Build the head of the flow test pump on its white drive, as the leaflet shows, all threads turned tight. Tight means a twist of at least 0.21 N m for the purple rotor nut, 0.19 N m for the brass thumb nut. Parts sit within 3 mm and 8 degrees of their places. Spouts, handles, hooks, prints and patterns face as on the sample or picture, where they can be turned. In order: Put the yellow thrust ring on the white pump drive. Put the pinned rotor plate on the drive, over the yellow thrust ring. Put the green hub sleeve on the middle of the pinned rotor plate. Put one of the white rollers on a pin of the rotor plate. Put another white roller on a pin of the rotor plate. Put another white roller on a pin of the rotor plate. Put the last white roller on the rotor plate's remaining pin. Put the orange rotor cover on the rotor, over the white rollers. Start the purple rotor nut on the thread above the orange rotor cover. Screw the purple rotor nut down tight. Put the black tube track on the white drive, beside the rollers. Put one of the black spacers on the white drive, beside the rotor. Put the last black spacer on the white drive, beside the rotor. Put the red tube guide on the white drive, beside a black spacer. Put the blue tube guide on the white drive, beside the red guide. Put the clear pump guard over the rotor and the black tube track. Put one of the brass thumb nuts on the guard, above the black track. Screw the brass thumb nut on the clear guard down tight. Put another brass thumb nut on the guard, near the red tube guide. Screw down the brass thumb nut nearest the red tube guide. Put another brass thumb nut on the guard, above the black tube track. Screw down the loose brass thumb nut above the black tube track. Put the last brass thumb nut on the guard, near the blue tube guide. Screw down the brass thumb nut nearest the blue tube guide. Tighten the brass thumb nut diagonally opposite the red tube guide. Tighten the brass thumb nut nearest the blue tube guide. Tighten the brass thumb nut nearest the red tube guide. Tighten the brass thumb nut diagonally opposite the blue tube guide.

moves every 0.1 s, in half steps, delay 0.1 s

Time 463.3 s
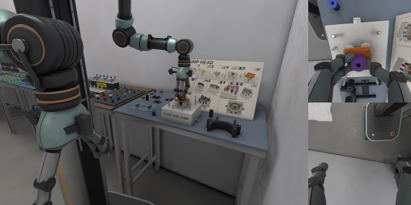C521 R465555306500600500530500595126t500425646i512574647m488574647e389475316 L537561442500600499562500579018t500518644i512483646m488483646e464488471

L498498501500524500500
L498498501502528499500
L498498501502528499500
L498498501500520500500
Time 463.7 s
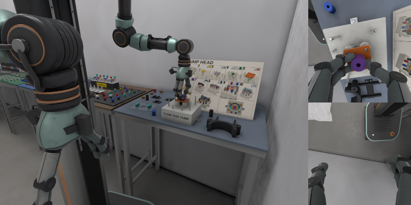C521 R465555306500600500530500595126t500425646i512574647m488574647e389475316 L537561442500600500573500568018t500518644i512483646m488483646e464488471

hold
Li500521491
hold
hold
L497498502500512500500
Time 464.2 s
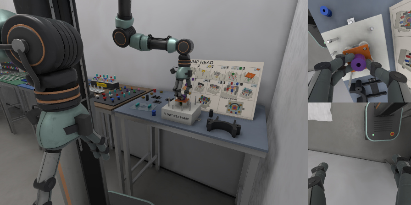C521 R465555306500600500530500595126t500425646i512574647m488574647e389475316 L537561442500600499577500564018t500518644i512483646m488483646e464488471

L497498502500524500500
L499498503502530499500
L499498503502530499500
L498498504500520500500
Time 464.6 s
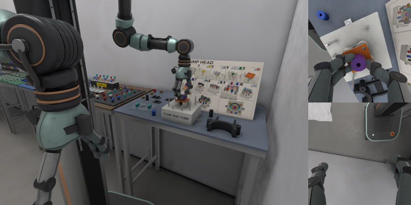C521 R465555306500600500530500595126t500425646i512574647m488574647e389475316 L537561442500600500586500551018t500518644i512482646m488483646e464488471

L498498504
hold
hold
L498498504502514499500
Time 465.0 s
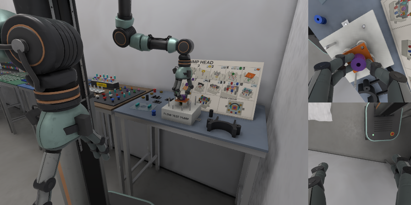C521 R465555306500600500530500595126t500425646i512574647m488574647e389475316 L537561442500600499588500547018t500518644i512482646m488483646e464488471

L498498504502526499500
L498498504500530500500
L498498504500528500500
L498498504500520500500
